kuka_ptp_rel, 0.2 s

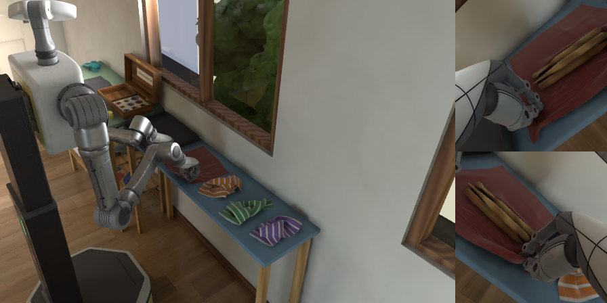R joints -3 12 -31 115 -8 -73 27, 488 -153 16, 0 0 -100, 99 11 0, 0, tips 19 50 131, 29 58 136, 6 52 133, -11 46 60. L joints 15 20 -58 109 -9 -79 61, 494 44 16, 1 0 -100, -99 10 -1, 0, tips 19 -52 131, 28 -56 135, 5 -42 128, -11 -46 60. Torso joints 812. Base. Camera -285 -1373 1137, 52 64 -56, 79 -61 3

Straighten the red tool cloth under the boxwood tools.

R: PTP_REL {A1 0.51, A2 -0.08, A3 0.15, A4 0.61, A5 0.65, A6 -1.64, A7 -0.20}
R: SET_index({index_x 0.0, index_y 1.0, index_z 1.6})
L: PTP_REL {A1 0.56, A2 -0.17, A3 0.50, A4 0.83, A5 1.68, A6 -1.83, A7 -0.77}
